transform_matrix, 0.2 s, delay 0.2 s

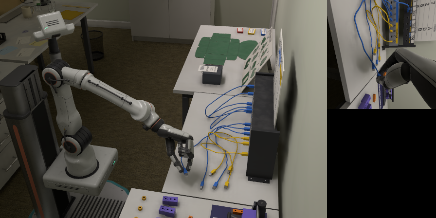R 613 -131 85, 31 -63 -71, 89 45 -1, 0, tips 21 53 176, 22 82 178, 9 64 89, -14 61 79, -31 59 72. Base. Camera 846 -1270 1144, -22 81 -55, 97 24 -3
matrix: -0.328 0.891 0.315 0.613 0.633 0.454 -0.627 -0.131 -0.701 -0.006 -0.713 0.085; gripper: 0.000; thumb: 0.021 0.053 0.176; index: 0.022 0.082 0.178; middle: 0.009 0.064 0.089; ring: -0.014 0.061 0.079; little: -0.031 0.059 0.072
base: 0.000 0.000 0.000

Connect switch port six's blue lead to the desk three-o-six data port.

matrix: -0.448 0.800 0.399 0.605 0.587 0.600 -0.544 -0.106 -0.675 -0.009 -0.738 0.105; thumb: 0.023 0.073 0.169; index: 0.025 0.063 0.171; middle: 0.009 0.065 0.089; ring: -0.014 0.062 0.079; little: -0.030 0.059 0.073
